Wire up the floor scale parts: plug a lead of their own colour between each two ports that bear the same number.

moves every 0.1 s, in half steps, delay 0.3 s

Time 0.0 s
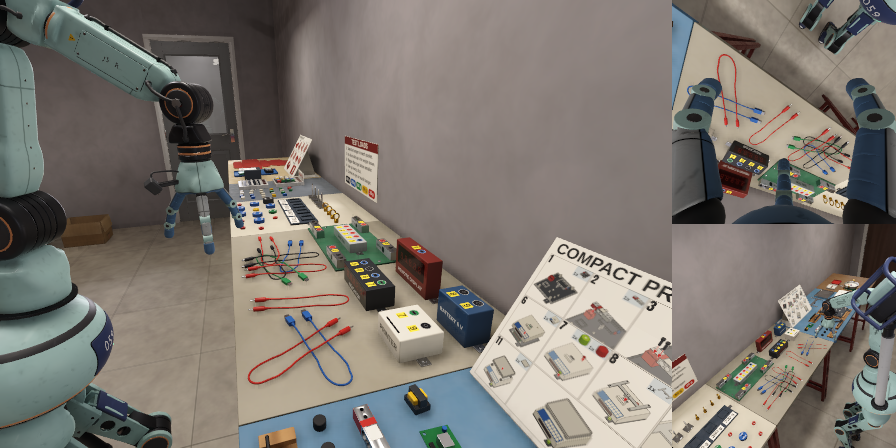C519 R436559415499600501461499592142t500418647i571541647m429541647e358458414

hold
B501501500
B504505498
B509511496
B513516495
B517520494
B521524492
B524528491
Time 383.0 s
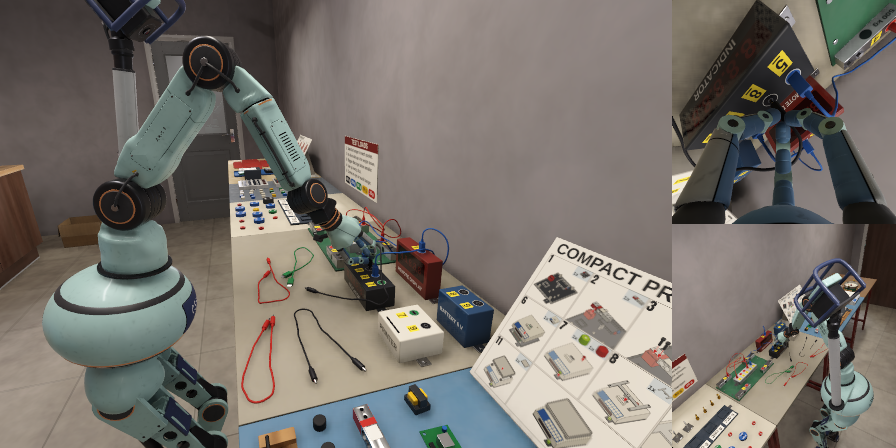C519 R525596467562573528560433544005t500487646i508505645m492504645e438477452

hold
hold
hold
R500502500
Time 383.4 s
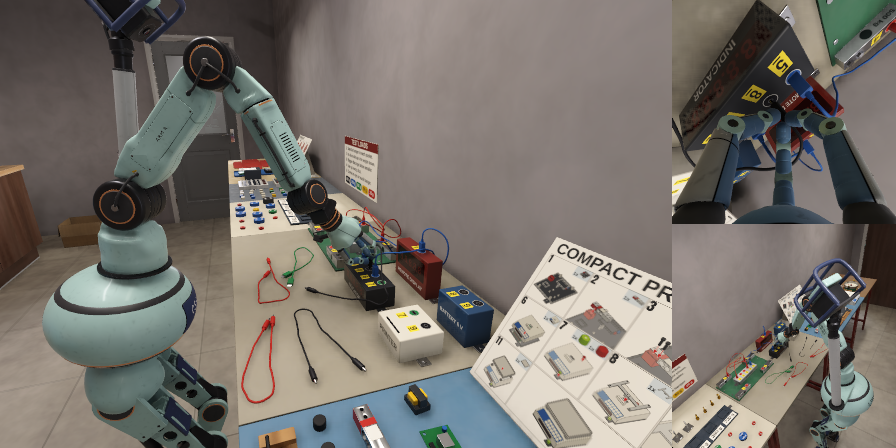C519 R525596467562573528559433544005t500487646i508506645m491504645e438477452

R500498500
R500498500
R498498500
hold
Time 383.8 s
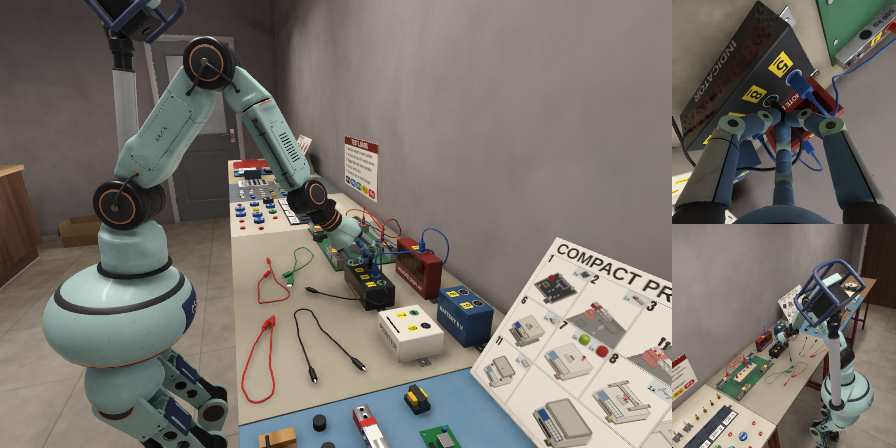C519 R524596467562573528560433544005t500487646i508505645m492504645e438477452

hold
hold
hold
R500508502
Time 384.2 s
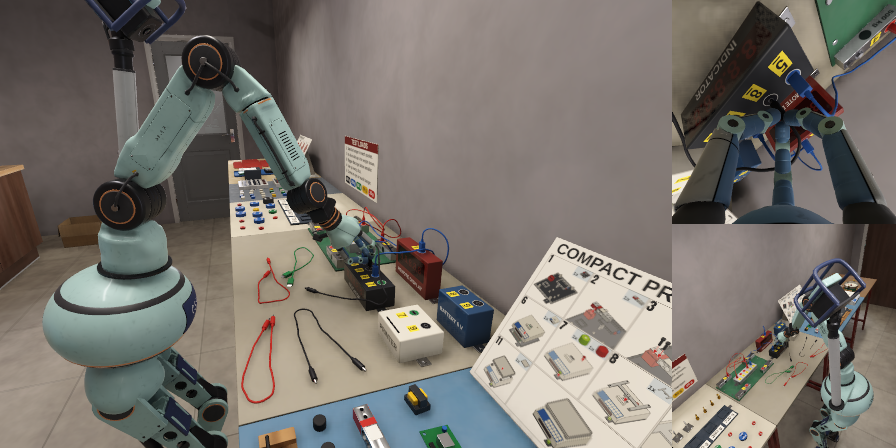C519 R524595467562574528560433544004t500487646i508504645m492502645e438477452

R500512502
R500512500
Ri493495496m507496496
hold
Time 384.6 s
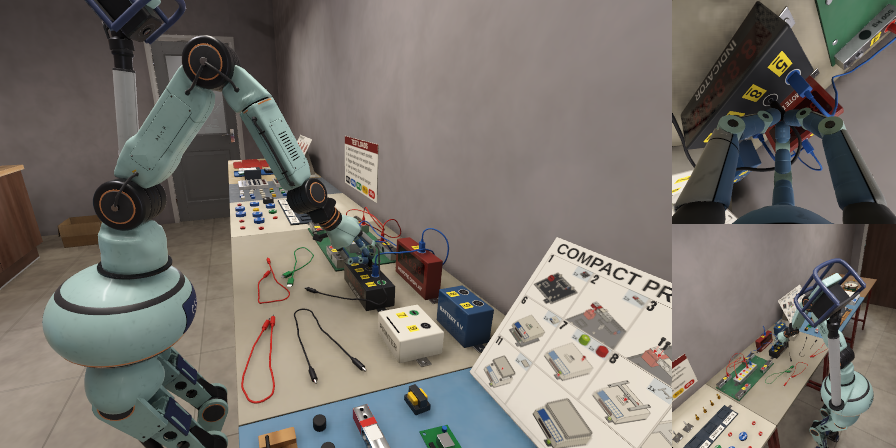C519 R524596468562573528560433544005t500487646i508505645m492504645e438477452

Ri494494496
hold
R496514498
R492520493
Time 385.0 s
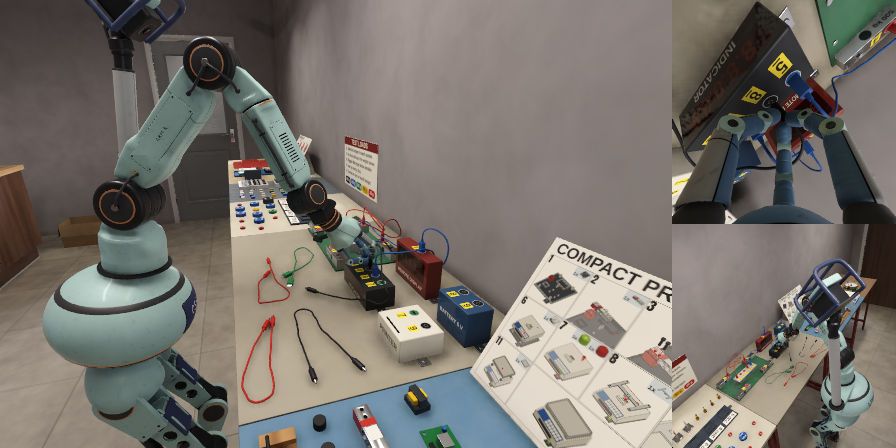C519 R524596468562573528559432544005t500487646i508506645m492505645e438478452

hold
hold
R500514500
hold
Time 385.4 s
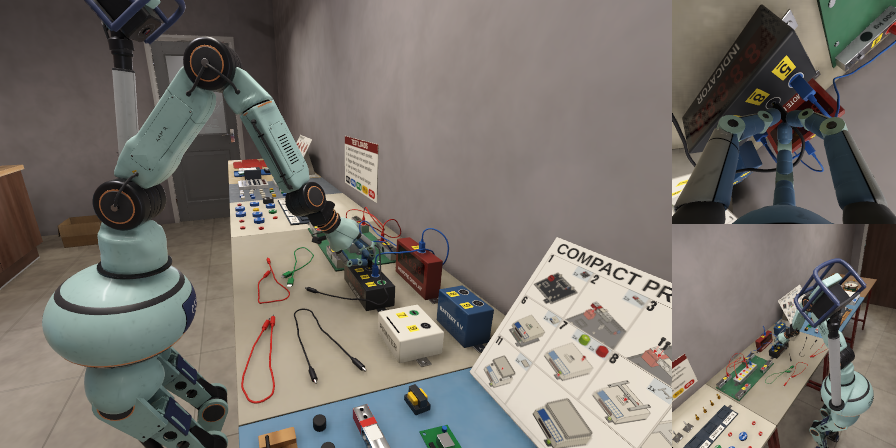C519 R523597467562573529559432544007t500487646i508507645m491507646e439478452

hold
R500520500
R498524500
R498524500
hold
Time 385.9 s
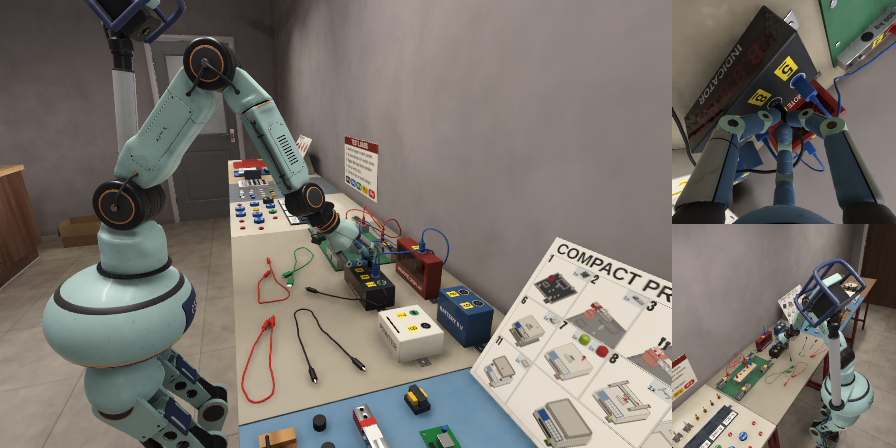C519 R523597467563573528559432544007t500487646i508507645m491507646e439478452

hold
Ri492497496
Ri491499496m507491496
hold
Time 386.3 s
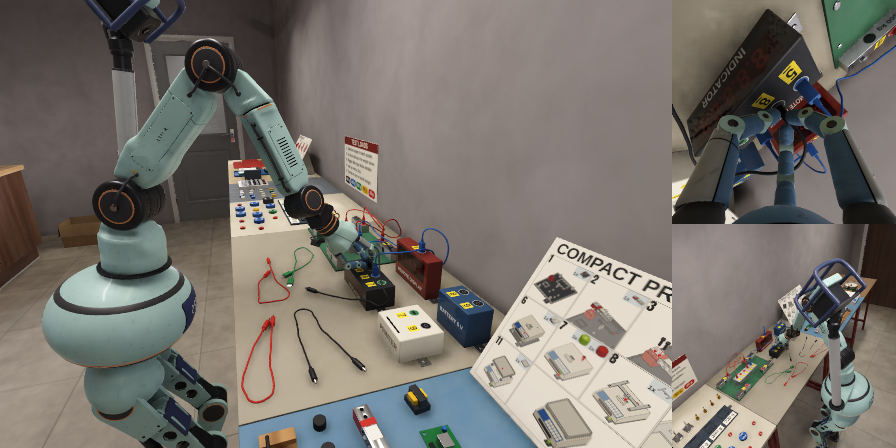C519 R523599466563573528559432544008t500487646i510503645m491509645e440479451

R500518504m507490496
R500524504
Ri492496496m508491496
Ri494496497m510497496
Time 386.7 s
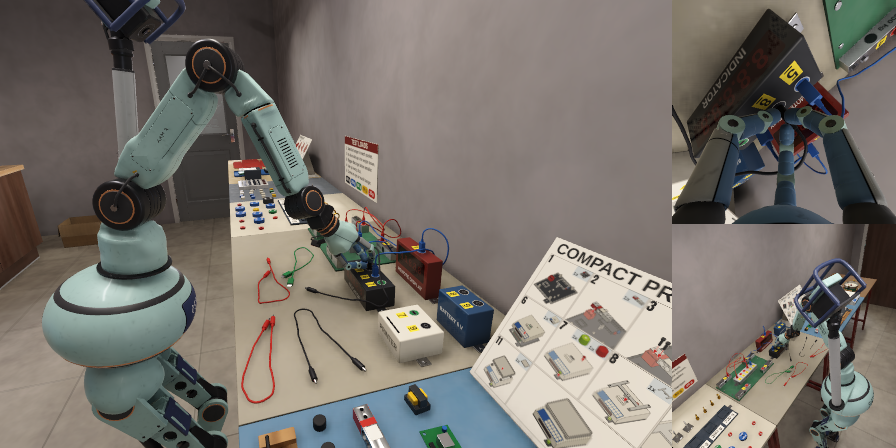C519 R523599466563573528559432544008t500487646i510503645m491509645e440479451

Rt500495502i495498498m509502497
Rt500493503
R502504502500498502500t500494502i496499498m505501498
R504498502500492504500t500498501i499500500m502501500
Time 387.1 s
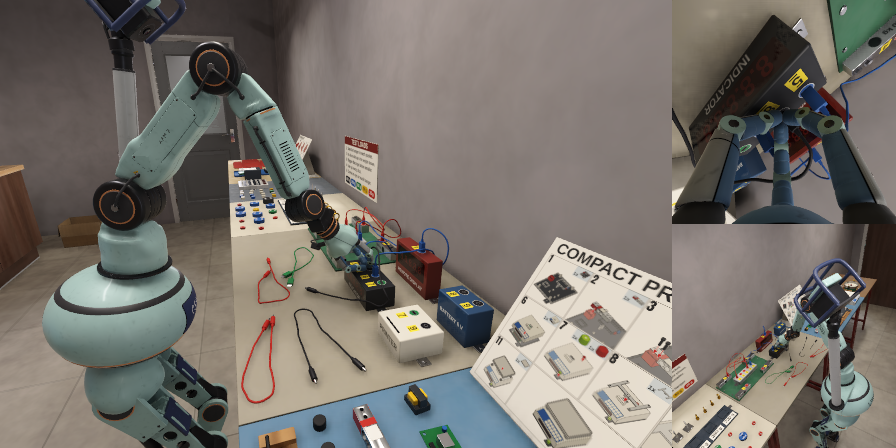C519 R523601467562573528560433544004t500489645i508501644m489502645e441480452

R506490500501486508500t500499500i501501500m499501500
R508484499501484510500t500498500i503502500m497502500
R508482499499484508500t500496500i505503500m496504500
R506482498499484508500t500488500i514510501m488511500
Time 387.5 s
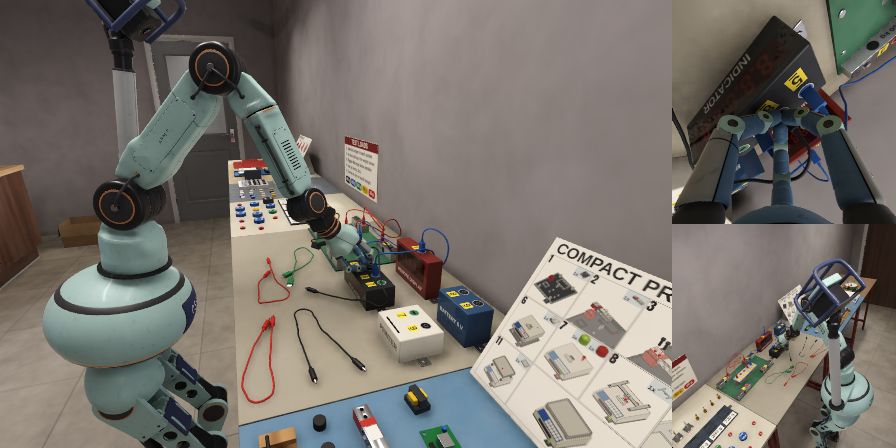C519 R523600467556576533559435548006t500487646i509501644m488501646e441480451

R506482498501484510500t500489501i515513502m490509501
R506484496501484510500i509509502m493507501
R504486496501484508500i503503501m497504501
R502490498500490506500t500498500m498503501
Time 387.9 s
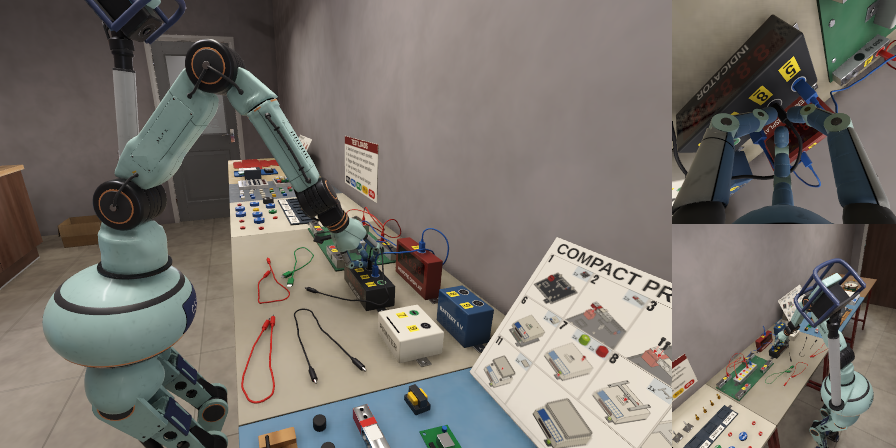C519 R524596467548579539558439554028t500478646i520509645m480509646e440479449

Rt500499500m498503501
R500500502
hold
hold
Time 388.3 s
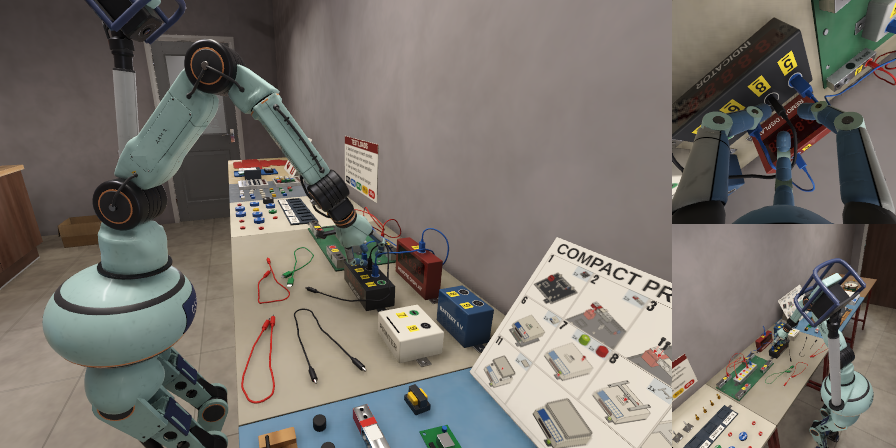C519 R524594467541581542556441558035t500474646i523513646m478513647e441479448

hold
R502506502
R502510504
R504512504m500501500
R504510504m501500500
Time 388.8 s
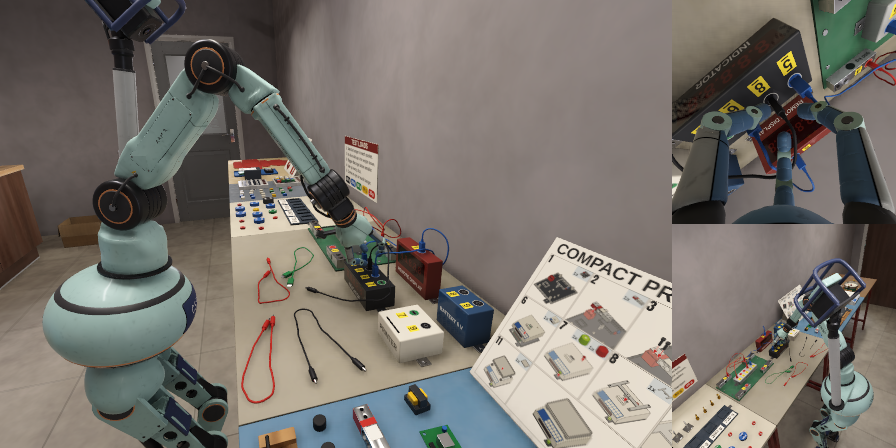C519 R525595467541581542556441558036t500474646i523513646m477514647e441480448

R502506504
Rm501499499
hold
Rm500499500
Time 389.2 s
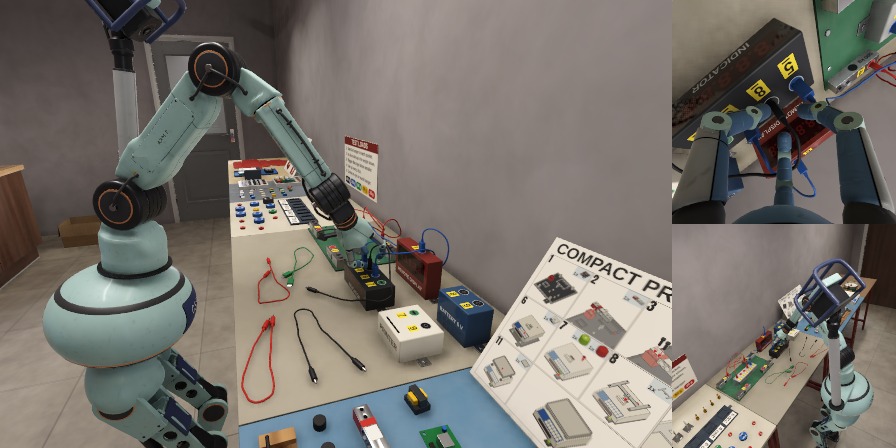C519 R525597468541581542556441558036t500474647i523513646m477514647e442481448

Rt500499500i492496501m508495501
Ri490495499m510494499
Ri489494498m511494497
Ri488493496m512493495
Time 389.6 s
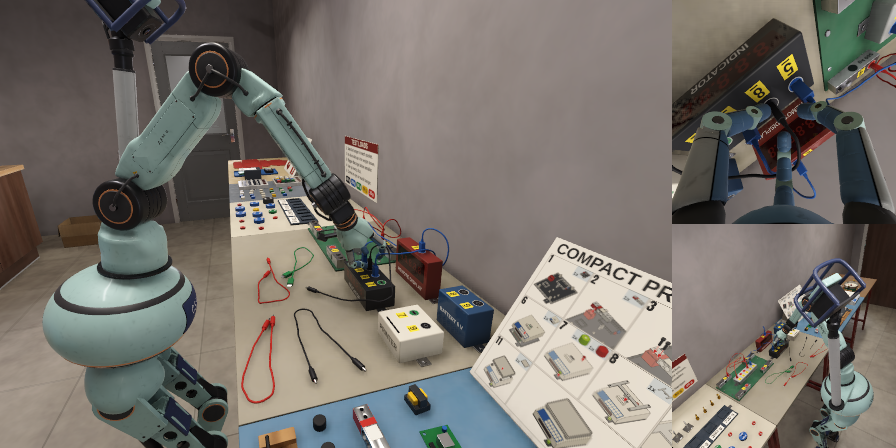C519 R525597468541581542556441558034t500474647i521512647m479512647e442481448

Ri488493495m512493495
Ri488493495m511494496
Ri488494494m511494496
Ri488495494m512495495
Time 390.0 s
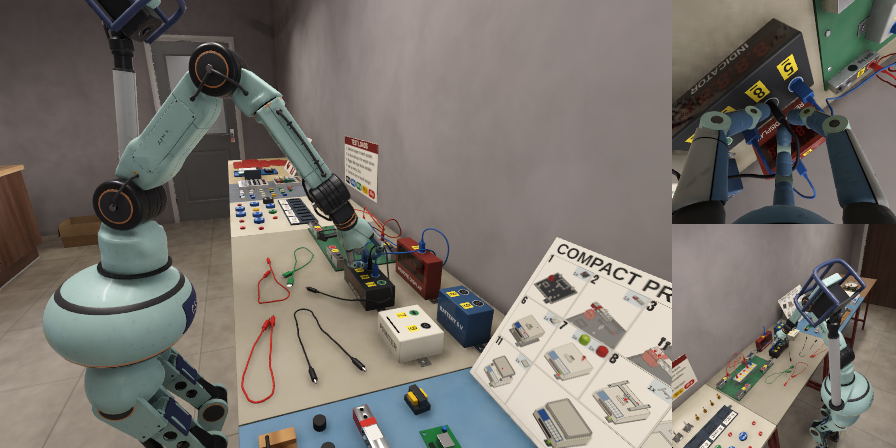C519 R525597468541581542556441558015t500473647i509504644m491505644e442481448

Ri488496494m513496494
Rm512497494
R500504500i487497493
hold
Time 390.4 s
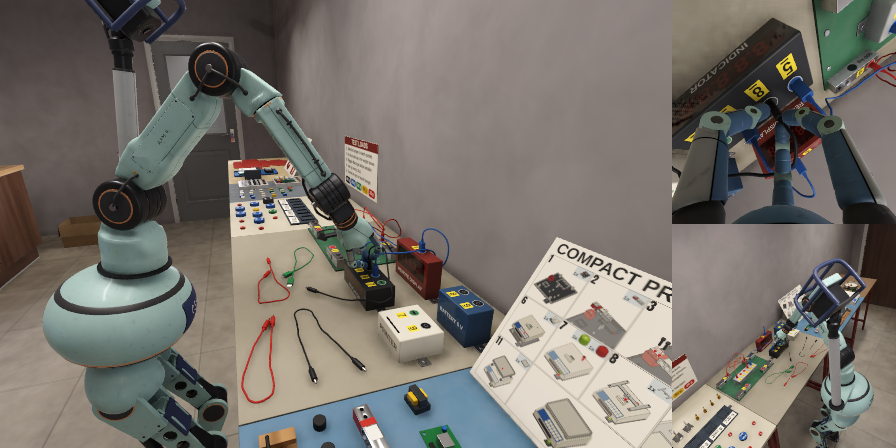C519 R525597468541581542556441558012t500473646i508502644m492502644e442481448

hold
R498506498
R496506498
R496506498
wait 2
R496512498
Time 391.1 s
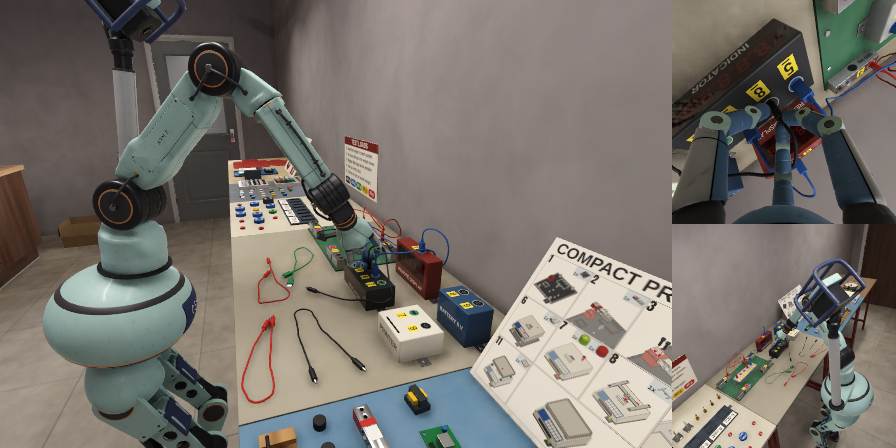C519 R525597468541581542556441558013t500473646i508502644m492503644e442481448

R494516498
R496516498
hold
hold
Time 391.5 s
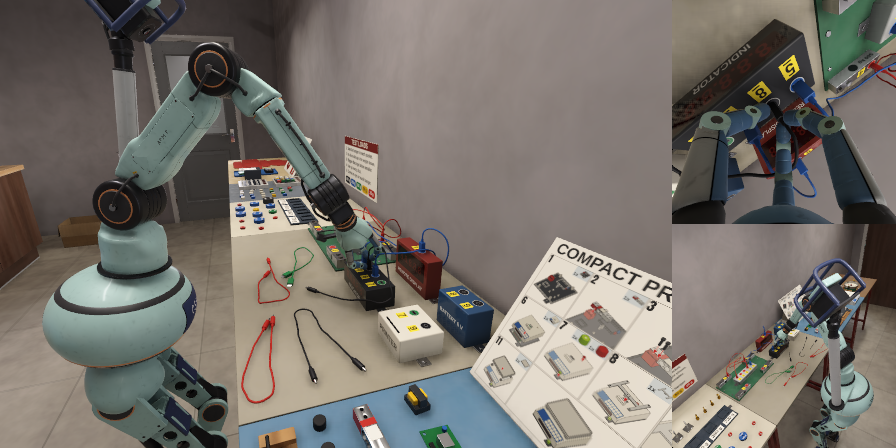C519 R524597467542581542556441558014t500473646i508505645m492505645e442481448

R498520500
R496524500
R496522500
hold
hold
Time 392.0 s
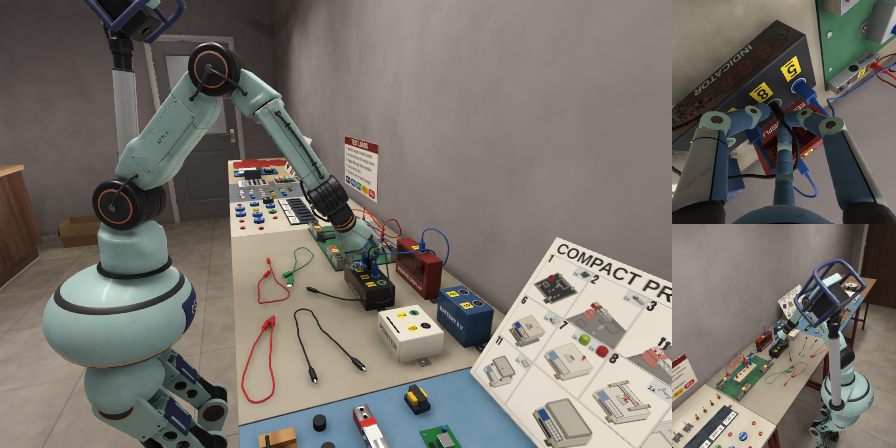C519 R525598467542580542556441558014t500473646i507506644m492507645e443481448

hold
R498524500
R496530500
hold
hold
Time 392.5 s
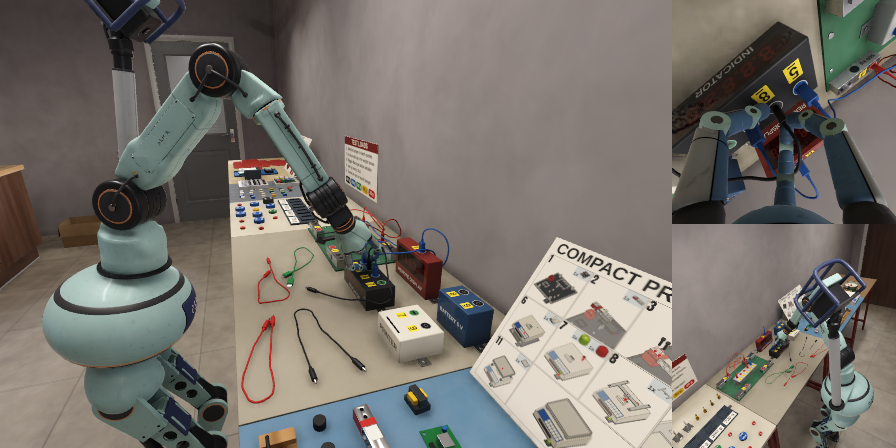C519 R524598467542580542556440558016t500473646i507507644m492508645e443482448

hold
R500518502
R502508502
R504502502
